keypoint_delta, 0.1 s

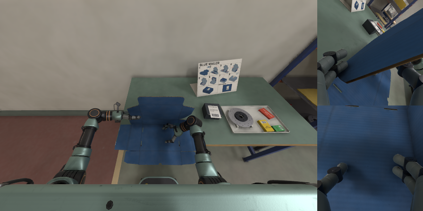R 51 723 309, -67 74 0, -9 -8 99, 79, tips 0 -49 146, 12 48 147, -12 48 147. L -138 571 375, 94 26 19, 32 -66 -68, 80, tips 0 49 145, 12 -47 147, -12 -48 146. Base. Head 0 52. Camera 1545, 0 78 62, 100 0 0

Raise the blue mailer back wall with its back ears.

R499513499500500503501502494t500503501i500500500m500506501 L496514543499482515507489498t500500500i500499500m500506500 B500500500 E499500
